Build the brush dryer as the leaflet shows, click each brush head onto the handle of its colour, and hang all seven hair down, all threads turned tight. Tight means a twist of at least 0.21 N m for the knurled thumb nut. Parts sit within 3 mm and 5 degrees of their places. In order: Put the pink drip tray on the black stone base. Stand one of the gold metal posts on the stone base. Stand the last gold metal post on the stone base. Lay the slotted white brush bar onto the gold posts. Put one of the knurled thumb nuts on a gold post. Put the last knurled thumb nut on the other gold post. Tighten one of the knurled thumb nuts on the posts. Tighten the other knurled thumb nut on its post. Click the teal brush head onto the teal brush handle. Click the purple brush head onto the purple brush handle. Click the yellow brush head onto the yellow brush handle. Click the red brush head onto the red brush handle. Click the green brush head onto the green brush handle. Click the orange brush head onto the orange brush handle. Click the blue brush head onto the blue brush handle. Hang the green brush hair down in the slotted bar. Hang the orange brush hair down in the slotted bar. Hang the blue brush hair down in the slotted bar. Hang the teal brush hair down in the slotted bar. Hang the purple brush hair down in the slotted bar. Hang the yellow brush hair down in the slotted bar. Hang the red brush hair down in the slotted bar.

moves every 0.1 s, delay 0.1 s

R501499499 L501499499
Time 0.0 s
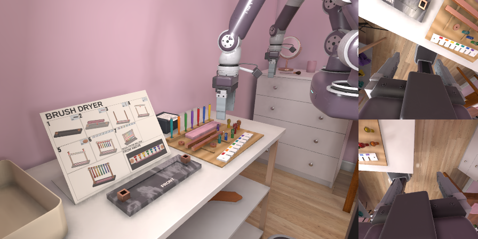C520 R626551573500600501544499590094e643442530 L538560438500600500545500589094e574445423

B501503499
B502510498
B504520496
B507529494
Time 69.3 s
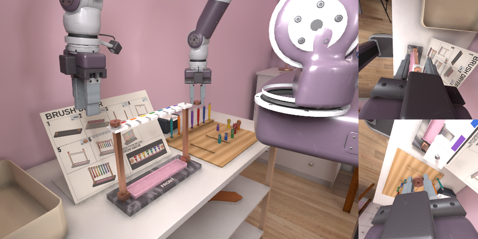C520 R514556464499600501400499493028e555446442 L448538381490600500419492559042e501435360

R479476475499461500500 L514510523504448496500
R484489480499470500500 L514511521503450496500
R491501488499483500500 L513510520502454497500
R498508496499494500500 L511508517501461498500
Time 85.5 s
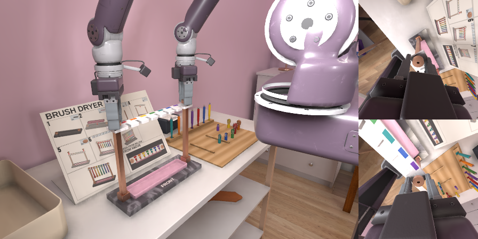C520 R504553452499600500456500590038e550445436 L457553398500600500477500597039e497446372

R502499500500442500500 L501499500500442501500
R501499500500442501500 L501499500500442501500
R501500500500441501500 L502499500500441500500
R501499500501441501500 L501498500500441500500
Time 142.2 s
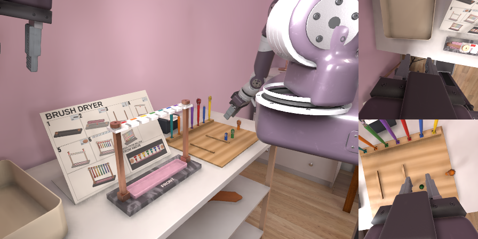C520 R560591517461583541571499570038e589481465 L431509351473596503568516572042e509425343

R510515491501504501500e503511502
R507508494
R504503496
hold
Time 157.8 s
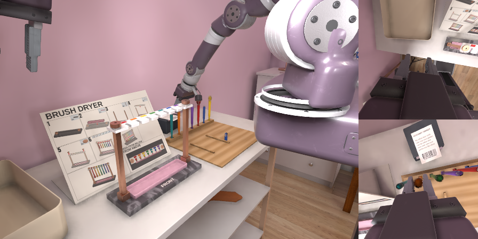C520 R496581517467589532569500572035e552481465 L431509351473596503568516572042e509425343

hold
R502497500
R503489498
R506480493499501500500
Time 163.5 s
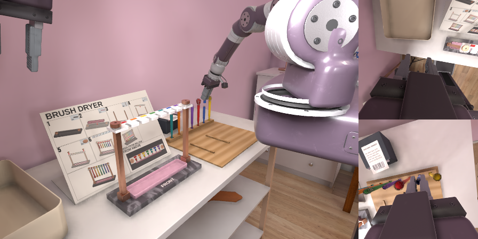C520 R531577557470591529569500572013e571484488 L431509352473596503568517572042e509425343

hold
hold
R500503498
R500508498499500501500
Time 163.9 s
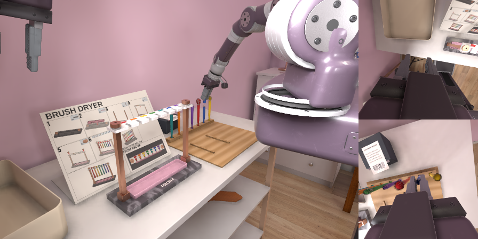C520 R531577557469590530569499572013e571484488 L431509352473596503568517572042e509425343

R500509498
R500507498
R500506499
R501508499
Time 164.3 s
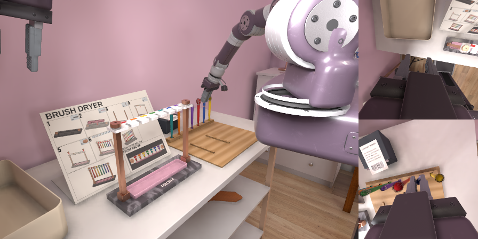C520 R531581556469590529569501572013e571487488 L431509352473596503568517572042e509425343

R502510498
R501511498
R501510498
R501505499
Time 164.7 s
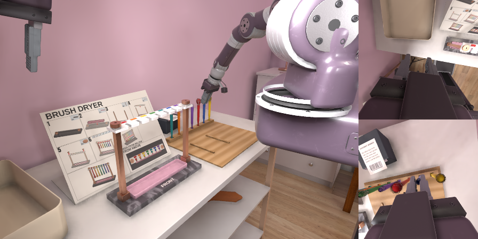C520 R531582557468590530569500572013e571489489 L431509351473596503568516572042e509425343

R502500498
R502495498
R501496499
R501499499
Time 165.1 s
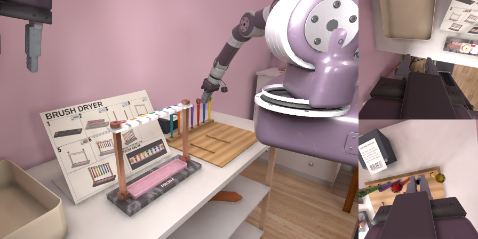C520 R531582557469590529569501572013e571488489 L431509352473596503568517572042e509425343

hold
hold
R500499499
hold
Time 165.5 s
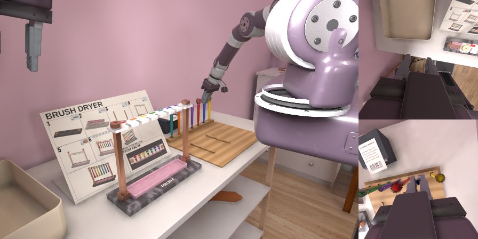C520 R531582556469590529569501572013e571488489 L431509352473596503568517572042e509425343

hold
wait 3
R501498499
hold
hold
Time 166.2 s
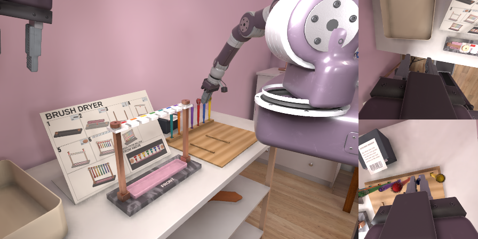C520 R531582556469590529569501572013e571488489 L431509352473596503568517572042e509425343

R501499498
hold
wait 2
R501499499500500500510
hold
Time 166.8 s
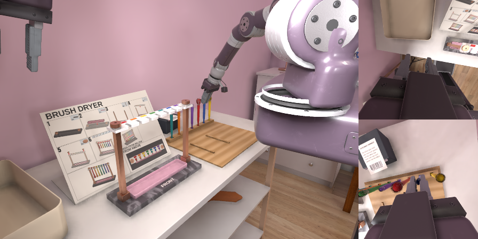C520 R531582556469590529569501572013e571488488 L431509352473596503568517572042e509425343

hold
hold
R501494498
R503487497
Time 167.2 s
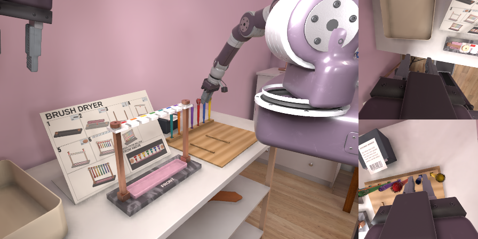C520 R531582556469590529569501572023e571488489 L431509352473596503568517572042e509425343

R504483496
R504483496
R503485497
R502488497
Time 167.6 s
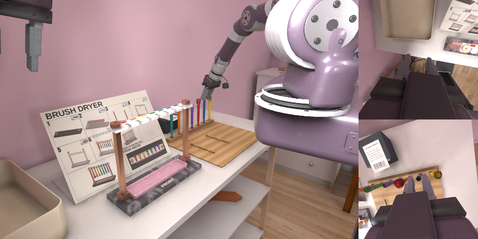C520 R532576555469590529569501572023e572482487 L431509352473596503568517572042e509425343

R502492499
hold
R501498499
hold
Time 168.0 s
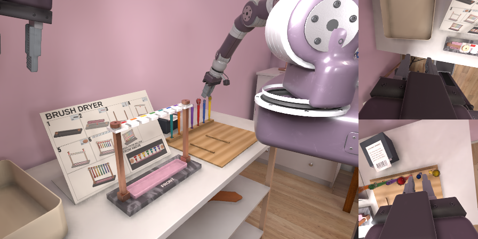C520 R533573555469590529569501572023e572479487 L431509352473596503568517572042e509425343

hold
B497500495
B490502481
B481504465
B477505458
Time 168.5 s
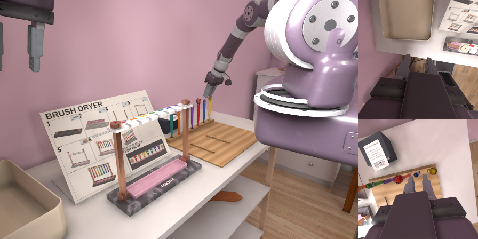C520 R538573555470591530571501571023e576479486 L431509355473596504570516570042e510425344

B480504464
B489502480
hold
hold
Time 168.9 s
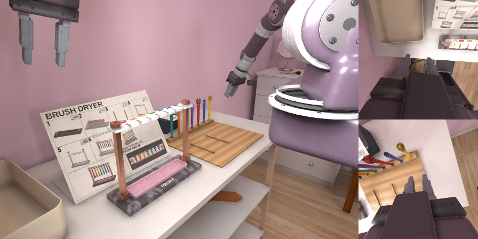C520 R564572552472590533577501563023e593479481 L439508362473596507576517563042e513425346

hold
hold
hold
hold
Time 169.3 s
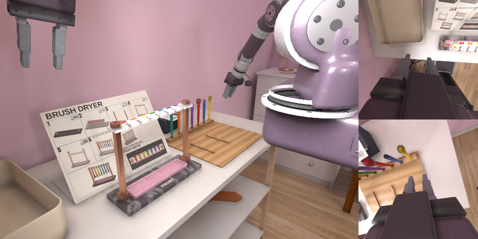C520 R561574553473591532577501563023e593479481 L436509364474596506576516563042e513425346

hold
hold
hold
hold
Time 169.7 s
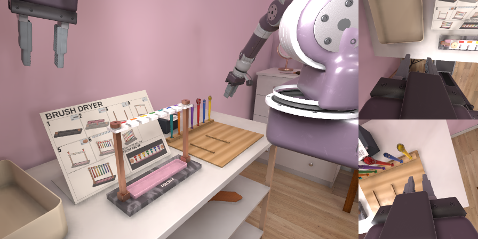C520 R562573553472590533577501563023e593479481 L437509363474596507576517563042e513425346

R502498498 L502501498
R502497498e500501499 L502503497e500505500
L501505498e500508500
Re500503499 L500507499e499509500
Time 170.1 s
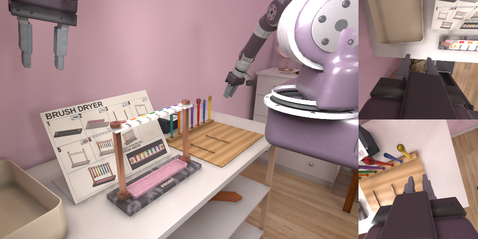C520 R562573553472590533577501563023e593479480 L437510363474596507576517563042e513426346

Re500503499 L500509500e499510501
Re500503499 L500511499e499512500
Re500504498 L501511499e500513500
Re500505498 L501513498e500515500
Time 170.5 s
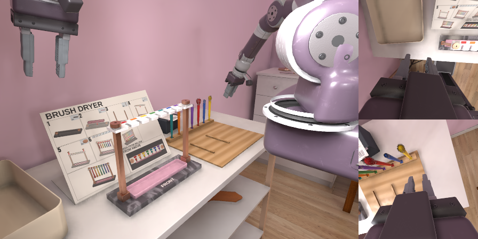C520 R562573553473590533577501563023e593480480 L437514364474596506576517563042e513430346

Re500505497 L501515499e499516500
Re501506497 L501516499e499518500
Re501507497 L501518499e499519500
R500499499e501508497 L500519499e499520500
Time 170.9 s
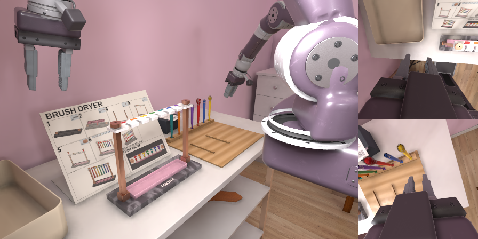C520 R562573553472590533578501563023e594481478 L437521363474596507576517563042e513437346

R500498500e501508496 L500519499e499520500
Re501509496 L501520499e499521500
Re501509496 L501521499e499521500
Re501509496 L501522499e498521500
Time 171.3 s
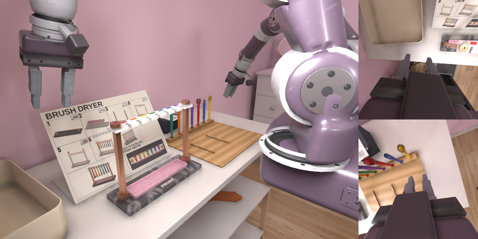C520 R562573553473590533577501563023e594485477 L437530363474596506576517563042e513446346

Re501509496 L501522499e498521500
Re501510496 L500521499e498520500
Re501510497 L500519499e499519500
Re501510497 L501518498e499519500
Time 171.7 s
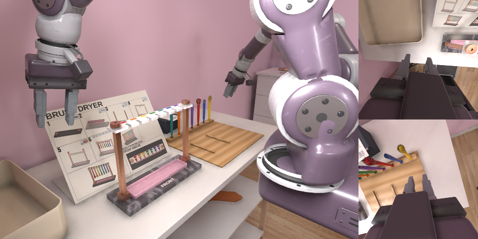C520 R562573553473590533578501563023e595488475 L437539364474596506576516563042e513455346

Re501510497 L501517499e500519500
Re501511497 L501518499e499519500
Re501511497 L500518499e499519500
R500499500e501511497 L500517499e499519500
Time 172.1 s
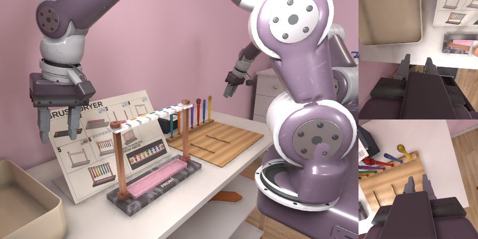C520 R562573552473590533578501563023e595492473 L437548363474596506576516563042e513463346

Re501512497 L501517499e500519500
Re501512497 L501517499e500519500
Re501512497 L501518499e499519500
Re501512497 L500517499e499518500
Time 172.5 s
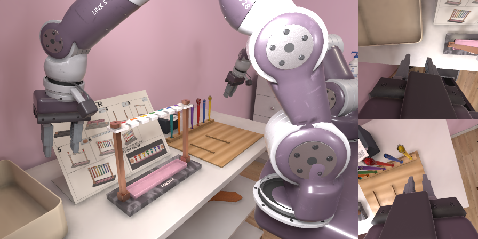C520 R562573553473590533578501563023e596497471 L437556363474596506576517563042e513471346

Re501512498 L500516499e499518500
Re501513498 L501515499e500518500
Re501514498 L501514499e501517500
R500500499e501513498 L501512499e501517500
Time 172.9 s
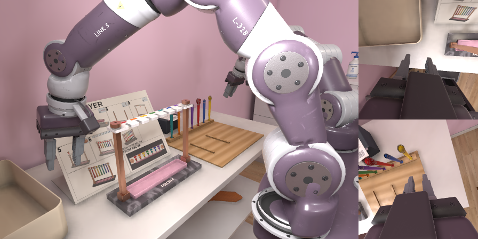C520 R562573553473590533578500563023e596502470 L437563363474596507576517563042e513479346

Re500511499 L501510499e500514500
Re500508500 L501508499e499510500
R501499500e500506500 L500507499e499507501
Re500505501 L500505499e499506500
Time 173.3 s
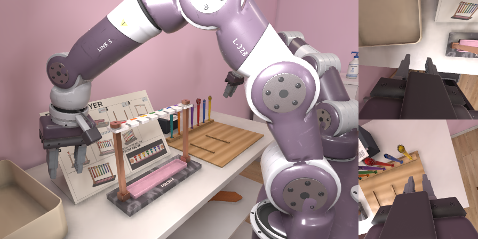C520 R562573553473590533578500563023e596506469 L437568363474596506576517563042e513484346

L501503499
L501501499
hold
hold
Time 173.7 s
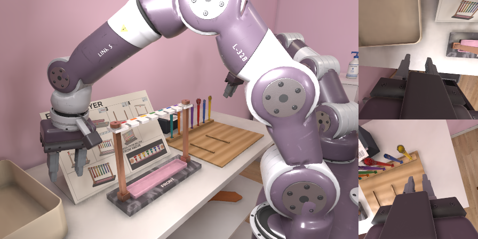C520 R562573553473590533578501563023e596507469 L437569363474596507576517563042e513486346

hold
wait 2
Re500496501 Le499501500
hold
hold
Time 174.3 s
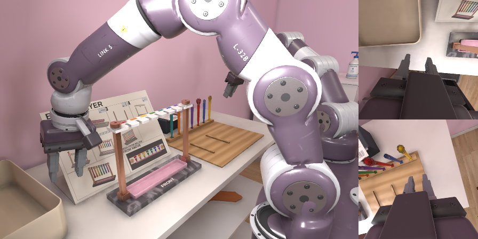C520 R562573553473590533578500563023e596506469 L437569363474596507576516563042e513486346

R497501497500505503503
R493501495500512506500
R488502492501520511500
R483504489502528515500
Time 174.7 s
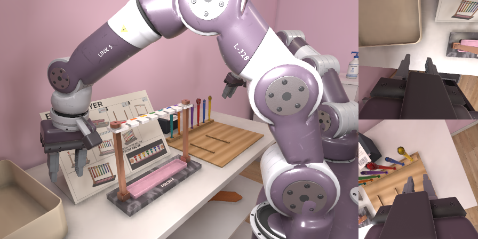C520 R560574552471589536585506553026e596505468 L437569363474596506576517563042e513486346

R479506487501534519500
R477506486501537522500
R480505488501532521500
R484505490500525519500
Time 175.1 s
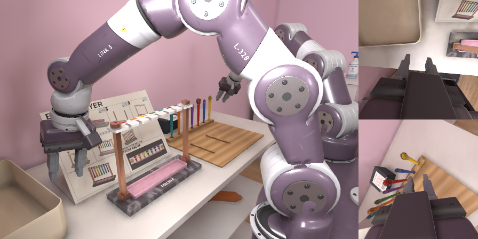C520 R550577546469579553594533506026e593500460 L437569363474596506576517563042e513486346

R488504492500520517500
R486505492500520518500 L501499500
R483505490500523521500
R482506489501525523500
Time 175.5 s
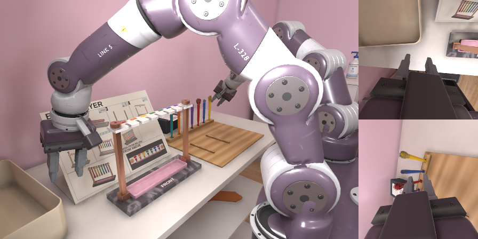C520 R544579543467570564578558477026e589498457 L437569363474596506576517563042e513486346

R480507488501526527500
R478509486501528532500
R476509485501528537500
R475510485501527540500
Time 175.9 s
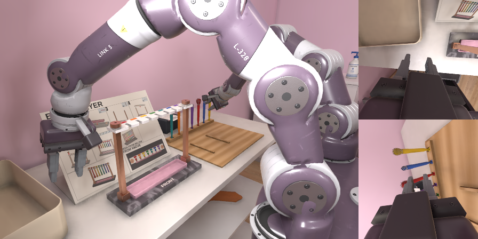C520 R534583538468555577532583454026e582501454 L437569363474596506576517563042e513486346

R475509485501525541500
R476510485502522542500
R476511484502520544500
R475511484502518545500
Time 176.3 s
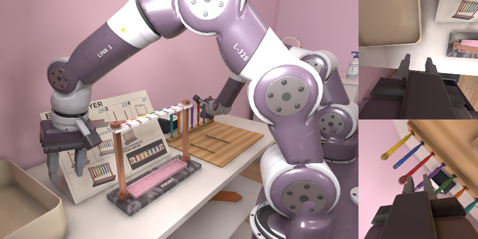C520 R522588530470532590453577457026e568514450 L437570363474596506576517563042e513486346

R475511484503515545500
R476513484504512546500
R478512485504509543500
R481511487503507537500
